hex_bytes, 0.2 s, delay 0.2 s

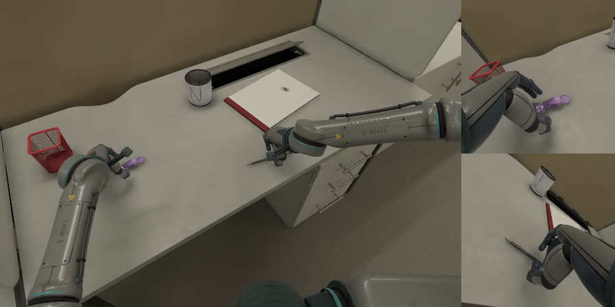R 131 631 498, 0 100 2, -34 -2 94, 8, tips 17 28 104, 18 67 105, 7 36 87, -8 31 78, -18 32 71. L -306 619 449, 22 93 31, 67 9 -74, 51, tips 15 -13 122, 24 -78 123, 6 -80 123, -8 -31 78, -19 -32 70. Camera 654, 1 78 63, 100 -1 0

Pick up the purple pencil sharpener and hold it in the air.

801800830800800800E8F8008008008008008008008008008008008008008008008067FE8218008008008848008117F47F48397F58008237F38048137D380A8027D5
